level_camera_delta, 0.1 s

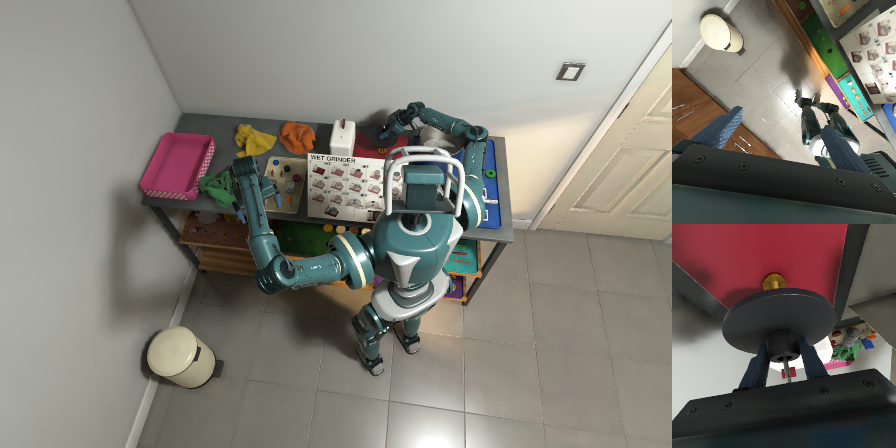R 158 1390 1339, -60 78 16, -25 0 -97, 40. L -279 1060 705, 0 100 0, 88 0 48, 110. Base. Camera 1578, -4 85 52, 100 4 0

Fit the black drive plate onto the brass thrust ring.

R500513499499500500490 B500500500
